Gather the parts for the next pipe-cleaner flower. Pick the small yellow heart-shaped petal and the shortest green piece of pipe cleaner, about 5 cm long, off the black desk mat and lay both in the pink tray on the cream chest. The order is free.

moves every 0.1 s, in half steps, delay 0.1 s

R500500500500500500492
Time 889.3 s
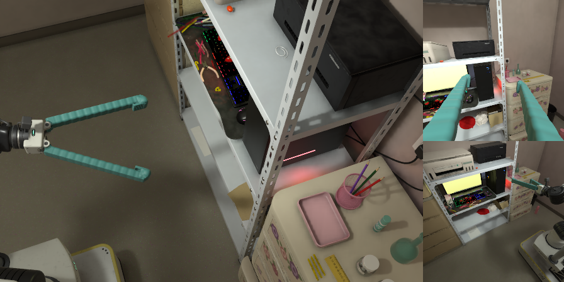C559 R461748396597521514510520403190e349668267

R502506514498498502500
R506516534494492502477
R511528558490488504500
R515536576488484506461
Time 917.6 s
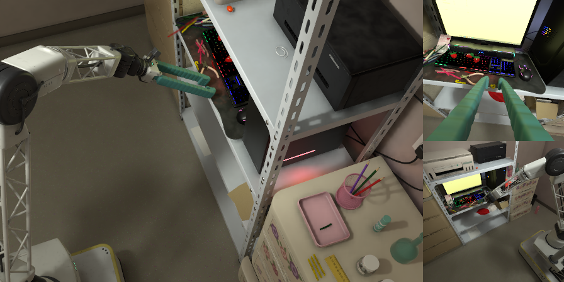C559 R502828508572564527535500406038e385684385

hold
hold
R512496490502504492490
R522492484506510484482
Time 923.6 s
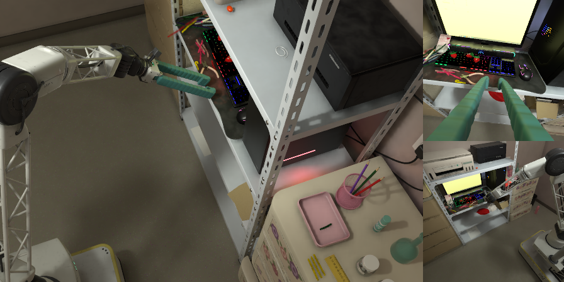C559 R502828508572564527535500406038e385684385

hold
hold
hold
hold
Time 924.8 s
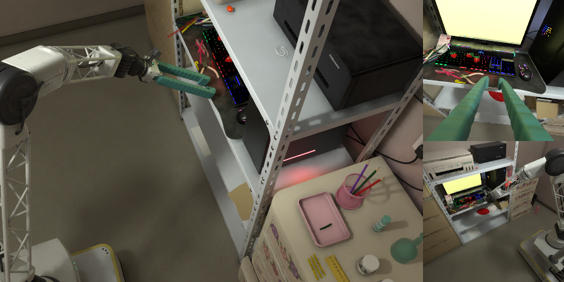C559 R502828508572564527535500406038e385684385

hold
hold
hold
hold
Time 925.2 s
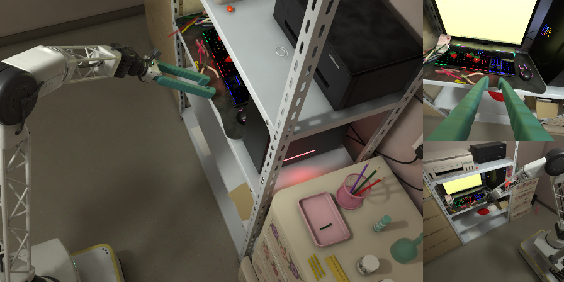C559 R502828508572564527535500406038e385684385

hold
hold
hold
hold
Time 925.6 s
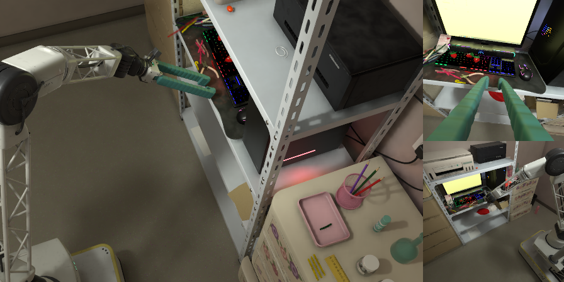C559 R502828508572564527535500406038e385684385

R482494492500500502510
R462490485500500502529
R442484477500500504500
R426488473500500506540
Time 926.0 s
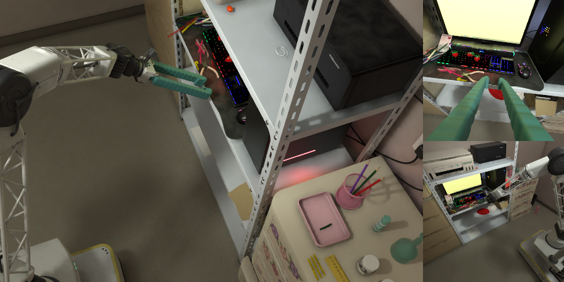C559 R497827506571565527535500406039e383682383

R409492465498500508540
R401502461496500510540
R397510461494500512540
R399514461494500512540
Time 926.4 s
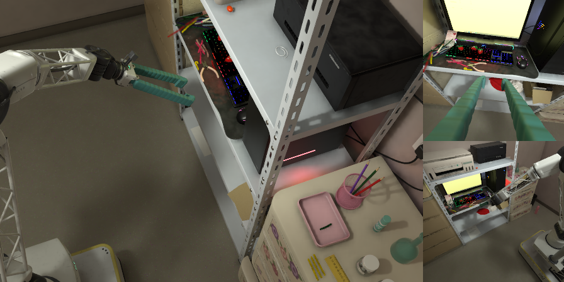C559 R480826500569567527536501407067e375677374

R409516465494500510540
R424514469494502510540
R444510479494502510540
R460506485496500508537
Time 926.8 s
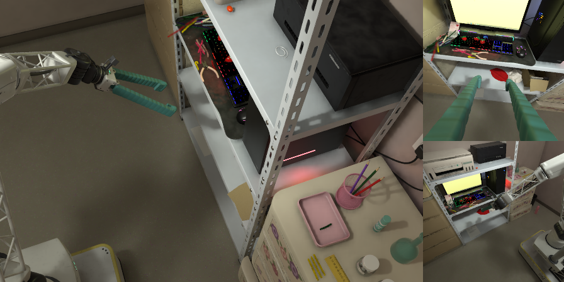C559 R460829492565572525536501407107e368674367

R478504492
hold
R500502500498500502500
hold
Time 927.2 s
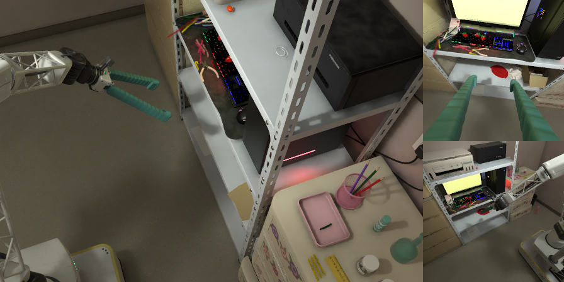C559 R456830490563574524536500407140e366673365

hold
R488504512498500502500
R472510528
R459518545498498502500
